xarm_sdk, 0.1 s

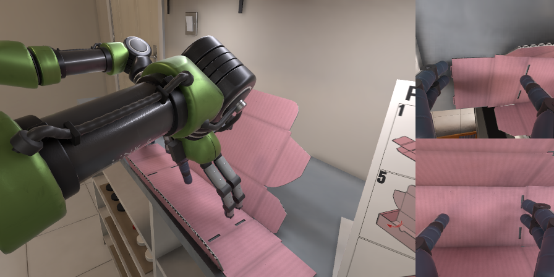R 507 -51 37, 27 -4 -96, 11 -99 7, 105, tips 0 -62 145, 12 60 146, -12 60 147. L 523 192 30, 0 -21 -98, 1 -98 21, 105, tips 0 62 146, 12 -60 147, -12 -60 147. Base. Camera 277 -332 313, 56 71 -42, 80 -60 5
right.set_servo_cartesian([507.1, -51.4, 37.3, 175.8, -15.5, 7.5])
right.set_gripper_position(710)
right.move_thumb(0.0, -62.0, 145.3)
right.move_index(11.5, 60.5, 146.5)
right.move_middle(-11.5, 60.4, 146.7)
left.set_servo_cartesian([523.2, 192.2, 29.7, 168.0, 0.2, 0.7])
left.set_gripper_position(709)
left.move_thumb(0.0, 62.0, 145.9)
left.move_index(11.5, -60.3, 147.1)
left.move_middle(-11.5, -60.3, 147.1)
base.move(0.0, 0.0, 0.0)

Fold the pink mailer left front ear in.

right.set_servo_cartesian([507.6, -51.4, 37.1, 175.9, -15.6, 7.5])
right.set_gripper_position(714)
right.move_thumb(0.0, -62.4, 145.0)
right.move_index(11.5, 60.9, 146.4)
right.move_middle(-11.5, 60.7, 146.3)
left.set_servo_cartesian([523.4, 184.6, 28.8, 168.1, 0.2, 0.7])
left.set_gripper_position(711)
left.move_thumb(0.0, 62.2, 145.8)
left.move_index(11.5, -60.6, 147.0)
left.move_middle(-11.5, -60.6, 147.0)
base.move(0.1, 0.1, 0.0)
